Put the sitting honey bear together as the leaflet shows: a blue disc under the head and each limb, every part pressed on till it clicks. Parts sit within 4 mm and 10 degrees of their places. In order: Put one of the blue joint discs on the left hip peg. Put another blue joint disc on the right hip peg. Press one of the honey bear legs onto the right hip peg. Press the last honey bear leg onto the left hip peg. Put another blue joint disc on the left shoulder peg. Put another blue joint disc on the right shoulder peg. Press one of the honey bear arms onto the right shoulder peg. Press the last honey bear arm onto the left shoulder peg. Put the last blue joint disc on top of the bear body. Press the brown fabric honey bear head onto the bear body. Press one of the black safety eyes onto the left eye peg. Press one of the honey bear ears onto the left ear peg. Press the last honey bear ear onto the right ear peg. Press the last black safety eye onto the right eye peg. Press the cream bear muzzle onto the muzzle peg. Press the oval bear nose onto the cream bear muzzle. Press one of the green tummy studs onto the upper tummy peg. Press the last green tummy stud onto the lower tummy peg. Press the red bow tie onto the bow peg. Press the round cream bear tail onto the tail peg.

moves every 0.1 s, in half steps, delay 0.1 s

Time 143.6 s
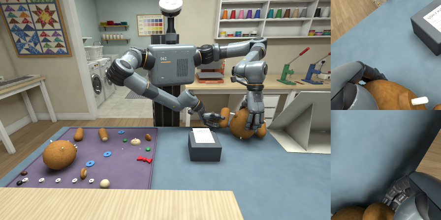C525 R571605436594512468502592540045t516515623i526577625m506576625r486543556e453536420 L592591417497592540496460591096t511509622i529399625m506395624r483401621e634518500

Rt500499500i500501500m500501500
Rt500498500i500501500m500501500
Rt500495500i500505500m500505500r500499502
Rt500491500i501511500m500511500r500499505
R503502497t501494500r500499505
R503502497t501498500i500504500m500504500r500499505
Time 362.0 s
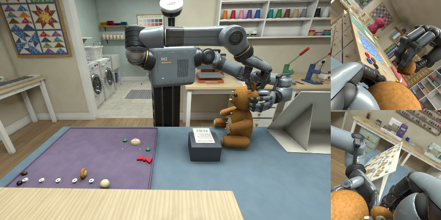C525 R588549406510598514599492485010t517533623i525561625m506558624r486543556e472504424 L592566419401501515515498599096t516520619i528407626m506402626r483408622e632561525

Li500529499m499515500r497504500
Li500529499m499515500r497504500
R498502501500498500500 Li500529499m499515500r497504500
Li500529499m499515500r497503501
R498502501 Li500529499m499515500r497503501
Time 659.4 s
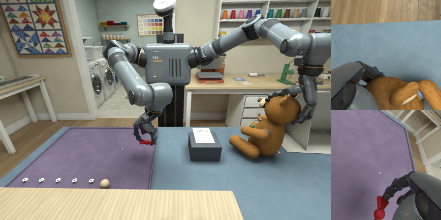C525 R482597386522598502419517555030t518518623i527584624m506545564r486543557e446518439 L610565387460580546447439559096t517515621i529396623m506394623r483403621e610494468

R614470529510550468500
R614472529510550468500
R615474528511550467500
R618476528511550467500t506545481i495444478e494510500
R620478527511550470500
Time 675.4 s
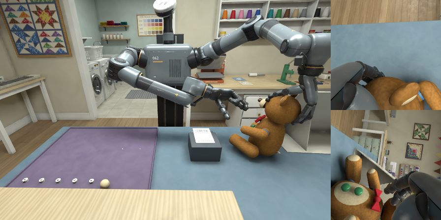C525 R575576405551550430585484550095t517488622i529604624m506597626r487540567e446536439 L610565387460580545447440560096t517515621i529397623m506394623r483403621e610495469

Ri500501500m500506499
R489504493t500505502i499490502m500493500 L503506503504502502500
R464504486501504502500t500510502i498484502m500488500 L501480504501504502500
R437504478504506505500t500510501i499486501m500488500 L491468511496516498500
R408502475504508505500t500511500i499490499m500488500 L477470522489536496500
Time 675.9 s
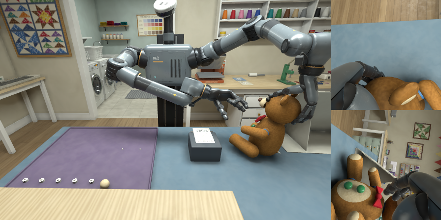C525 R572577403550551430586484549090t517491623i528596625m506599625r487540567e443535439 L611564387461579547448439560096t517514621i529396623m506393623r483402621e611495470

R389504474504510505500i499490499m500488500 L466480534483548496500
R383508468504510505500i499490500m500488500 L466488537483552496500
R390510463505510506500t499504498i499494500m500495500 L472492532487554498500
R391514458505510506500t499509500i500497500m500495500 L477496525490554501500
R390514460505510506500t500506501i500497500 L480496520493554501500
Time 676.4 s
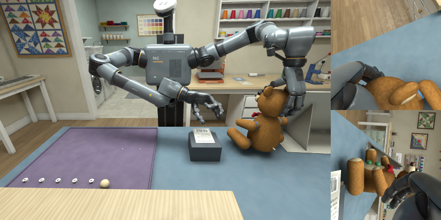C525 R543578395541556428590486540062t517503623i527581625m506583625r487540567e421531444 L604561395485587547477451584096t517513621i529395623m506393623r483402621e621499483

R388514461505508506500t501520499i499489499m500489498r500500498 L479494518497554500500
R390514460504508505500t500503500i500500501m500499500r500501500 L477492519500554500500
R391516458504510505500i500502500m500501500r500500501 L479494518501554502500
R390516457504510507500t500496500i501506500r500500501 L483496517501556502500
R393518457504510507500t500499500 L484496519500556500500
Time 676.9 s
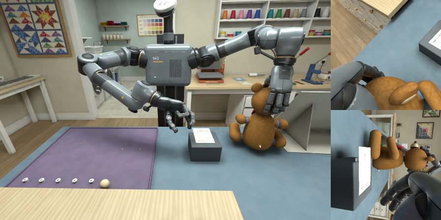C525 R513583384532561427594489532046t517515624i526577625m506578624r487541566e404532455 L600561400508589545524455586096t517513621i529395623m506393623r483402621e623502486

R393520457505510506500m500501500 L483494520500554500500
R393520457504510505500 L483494520501554502500
R393522457504510505500 L483494520503556500500
R393524457505512506500 L483494520500556500500
R394526456505512506500 L484494519500554500500
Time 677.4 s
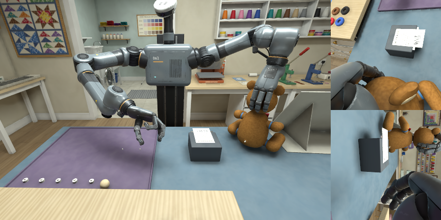C525 R483588372522565427597493523049t517514624i527580624m506580624r487540567e395533464 L596561405529589535565455561096t517513621i529395623m506393623r483402621e624502486

R396532457505510506500 L486494520500554500500
R397536456504510507500 L484494521500556500500
R404540458504512507500 L484494521500554500500
R422544467504510505500 L487494522500554500500
R451542479503508503500 L488494520500554500500
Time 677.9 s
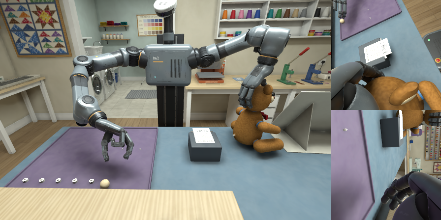C525 R456597361511569429599498514049t517514624i527580624m506580624r487540567e393536466 L593561409541590516586456524096t517513621i529395623m506393623r483402621e624503487

R474530491501506504500 L488496520500554500500
R490514498 L488496520500554500500
L490508516500542500500
L493528511500522500500
L497532505500508500500
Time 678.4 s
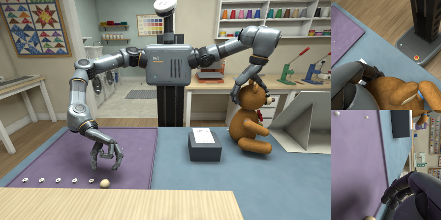C525 R447605357506571430600500509049t517514624i527580624m506580624r487540567e395540465 L590562413543590492587457476096t517513621i529395623m506393623r483402621e625504488

L498516501
hold
hold
hold
hold
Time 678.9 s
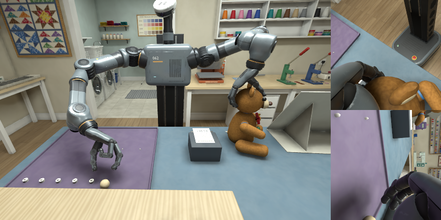C525 R446605358506571430600500509049t517514624i527580624m506580624r487540567e395539465 L589565414542590490586457473096t517513621i529395623m506393623r483402621e625504488

hold
R500496500
hold
Lt501453500i497539502r501509501
hold
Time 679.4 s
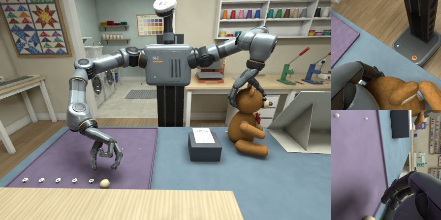C525 R446604358506571430600500509049t517514624i527580624m506580624r487540567e394539465 L589565414542590490586457473096t517514621i529395623m506393623r483402621e625504488

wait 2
R507514484
R514528467
R515536461
R510536463500500500500
R507526471
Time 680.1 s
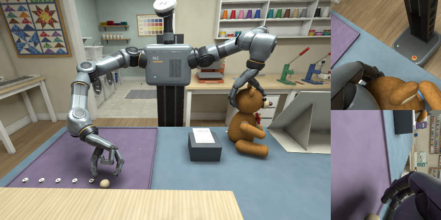C525 R448609352506571430600500509049t517514624i527580624m506580624r487540567e400544460 L589565414542590490586457473096t517513621i529395623m506393623r483402621e625504488

R503514482
R502506490
hold
hold
hold
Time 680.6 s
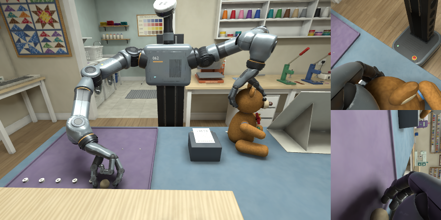C525 R449613348506571430600500509049t517514624i527580624m506580624r487540567e405548457 L589565414542590490586457473096t517513621i529395623m506393623r483402621e625504488

R500502500
hold
R502502499
hold
R502502499
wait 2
Rt500505500i500495500m500495500
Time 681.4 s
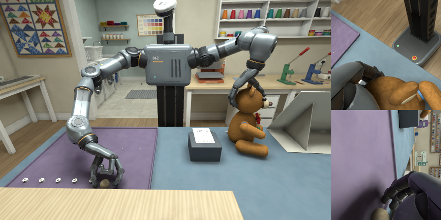C525 R449613348506571430600500509049t517514624i527580624m506580624r487540567e405548457 L589565414542590490586457473096t517513621i529395623m506393623r483402621e625504488

hold
Rt500505500
Rt500504500i500496500m500496500
Rt500504500i500496500m500496500
Rt500504500i500496500m500496500 Lt500454501i497540502m500527501
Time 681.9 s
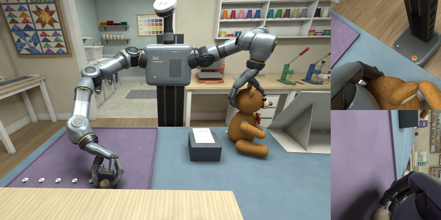C525 R449613348506571430600500509037t517520624i526574624m506573624r487540567e405548457 L589565414542590490586457473096t517513621i529395623m506393623r483402621e625504488

Rt500504500i500496500m500496500
Rt500504500i500496500m500496500
Rt500504500i500496500m500496500
Rt500505500i500496500m500496500
Rt500500499i500501500m500496500
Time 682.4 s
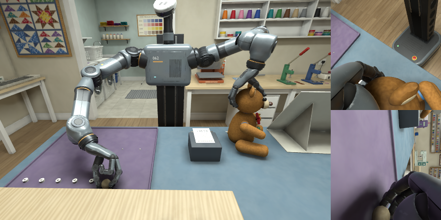C525 R449613348506571430600500509027t517525624i526569625m506567624r487540567e405548457 L589565414542590490586457473096t517514621i529396623m506393623r483402621e625504488

R502502499t500499500i500501500m500496501
R502504499m500496501
Rm500495500
R502504499m500494499
Rt500502499m500499499
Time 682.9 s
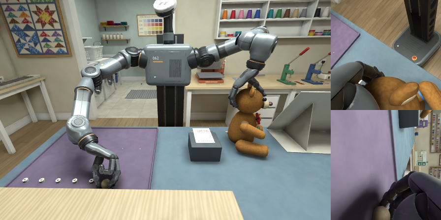C525 R449613348506571430600500509025t517524624i526569625m506561625r487540567e405548457 L589565414542590490586457473096t517514621i529396623m506393623r483402621e625504488

Rt502520494i499492498m500492496r500500499
Rt504537486i499482495m500485492r500500497
Rt506545477i498475491m500479488
Rt506538480i498473490m500485492r500500497
R500502497t503521487i499484494m500489495r500500497
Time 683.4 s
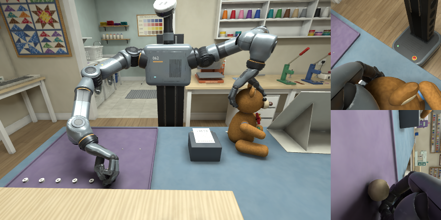C525 R449614348506571430600500509000t519552615i525558622m506544617r487540564e405548457 L589565414542590490586457473096t517514621i529396623m506393623r483402621e625504488

R502500499t498480509i500506503m500511509r500500503 L502496499500500500500
Rt498485509i500503503m500509509
Rt498488508i500501502m500509507
Rt498496504i500498501 L498498501
Rt499503501i500497501
